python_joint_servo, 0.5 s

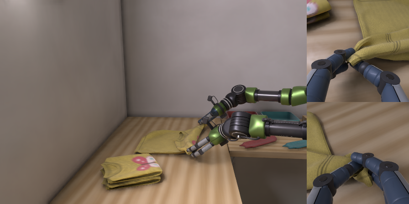R joints 18 2 85 57 -57 49, 633 -309 37, 73 -15 -67, -24 -97 -5, 0, tips 0 0 144, 12 -2 145, -12 7 147. L joints -14 -1 88 50 -43 55, 613 52 38, 79 -4 -61, -7 -100 -2, 0, tips 0 -5 142, 12 -13 151, -12 -23 144. Torso joints 648. Base. Camera 443 1049 467, 31 -93 -23, -95 -31 -3
right.servo_j([0.320, 0.037, 1.488, 0.999, -1.003, 0.849])
right.gripper.move(0.000)
right.move_thumb(0.000, 0.000, 0.144)
right.move_index(0.012, -0.002, 0.145)
right.move_middle(-0.012, 0.007, 0.147)
left.servo_j([-0.241, -0.016, 1.528, 0.870, -0.752, 0.954])
left.gripper.move(0.000)
left.move_thumb(0.000, -0.005, 0.142)
left.move_index(0.012, -0.013, 0.151)
left.move_middle(-0.012, -0.023, 0.144)
torso.move(0.648)
base.move(0.000, 0.000, 0.000)

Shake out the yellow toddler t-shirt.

right.servo_j([0.326, 0.033, 1.491, 0.998, -1.010, 0.847])
right.move_thumb(0.000, 0.021, 0.129)
right.move_index(0.012, -0.017, 0.135)
right.move_middle(-0.012, -0.014, 0.136)
left.servo_j([-0.239, -0.023, 1.531, 0.875, -0.751, 0.948])
left.gripper.move(0.001)
left.move_thumb(0.000, -0.008, 0.140)
left.move_index(0.012, 0.008, 0.142)
left.move_middle(-0.012, -0.024, 0.145)
